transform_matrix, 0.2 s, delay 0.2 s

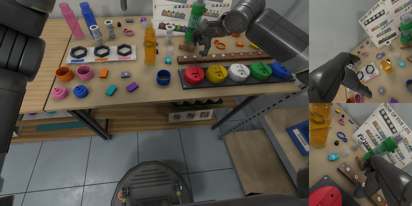R 616 -252 874, 4 1 -100, 98 20 5, 24, tips 16 17 107, 17 69 108, 6 44 74, -10 40 66, -21 39 60. L 604 26 1077, 0 0 -100, -100 0 0, 96, tips 15 12 123, 21 -106 124, 4 -106 125, -13 -107 122, -28 -104 102. Base. Camera 160 -10 1233, 50 -7 -86, -10 -99 2
right matrix: -0.201 0.979 0.045 0.616 0.980 0.201 0.009 -0.252 -0.001 0.046 -0.999 0.874; gripper: 0.024; thumb: 0.016 0.017 0.107; index: 0.017 0.069 0.108; middle: 0.006 0.044 0.074; ring: -0.010 0.040 0.066; little: -0.021 0.039 0.060
left matrix: 0.000 -1.000 -0.002 0.604 -1.000 0.000 0.002 0.026 -0.002 0.002 -1.000 1.077; gripper: 0.096; thumb: 0.015 0.012 0.123; index: 0.021 -0.106 0.124; middle: 0.004 -0.106 0.125; ring: -0.013 -0.107 0.122; little: -0.028 -0.104 0.102
base: 0.000 0.000 0.000

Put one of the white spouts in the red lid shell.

right matrix: -0.008 0.998 0.063 0.635 1.000 0.008 -0.006 -0.217 -0.006 0.063 -0.998 0.847; gripper: 0.015; thumb: 0.017 0.023 0.106; index: 0.018 0.064 0.107; middle: 0.006 0.044 0.073
left matrix: 0.000 -1.000 -0.002 0.604 -1.000 0.000 0.002 0.027 -0.002 0.002 -1.000 1.077
